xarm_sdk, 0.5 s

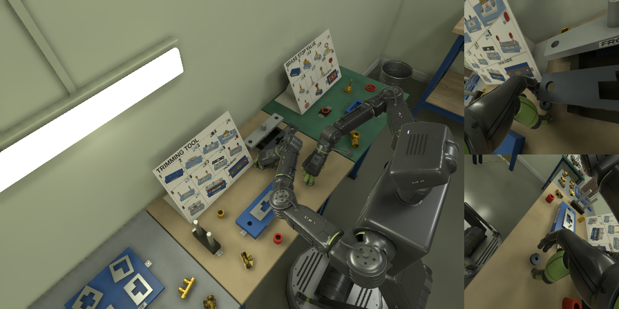R 322 -145 41, -1 -1 -100, 13 99 -1, 46, tips 15 16 124, 24 77 126, 6 78 125, -10 40 66, -21 39 60. L 541 -109 15, 0 -1 -100, -88 -47 0, 44, tips 15 -17 125, 23 -76 125, 6 -76 125, -10 -40 65, -21 -39 59. Base. Camera 167 585 1143, 39 -47 -79, -81 -58 -6
right.set_servo_cartesian([321.7, -145.1, 41.0, -179.6, -0.7, 172.6])
right.set_gripper_position(409)
right.move_thumb(15.1, 16.2, 124.5)
right.move_index(23.9, 77.2, 125.5)
right.move_middle(6.0, 77.7, 125.5)
right.move_ring(-10.0, 39.8, 65.6)
right.move_little(-21.1, 38.7, 59.8)
left.set_servo_cartesian([541.4, -108.7, 15.2, 179.8, -0.2, -62.1])
left.set_gripper_position(391)
left.move_thumb(15.1, -16.6, 124.6)
left.move_index(23.5, -75.8, 125.1)
left.move_middle(6.4, -75.8, 124.8)
left.move_ring(-9.7, -40.1, 65.5)
left.move_little(-21.0, -38.9, 59.1)
base.move(0.0, 0.0, 0.0)

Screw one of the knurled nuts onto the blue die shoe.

right.set_servo_cartesian([321.7, -145.4, 40.9, -179.5, -0.7, 172.6])
right.set_gripper_position(407)
right.move_thumb(15.1, 16.4, 124.5)
right.move_index(23.9, 77.3, 125.6)
right.move_middle(6.0, 77.5, 125.4)
right.move_ring(-10.3, 40.2, 66.1)
right.move_little(-21.5, 38.4, 60.5)
left.set_servo_cartesian([541.2, -109.1, 15.0, 179.8, -0.2, -62.1])
left.set_gripper_position(241)
left.move_thumb(15.2, -25.4, 124.5)
left.move_index(23.5, -67.6, 125.5)
left.move_middle(6.4, -66.8, 125.5)
left.move_ring(-9.7, -40.2, 66.8)
left.move_little(-21.0, -38.9, 60.4)
base.move(0.0, 0.1, 0.0)
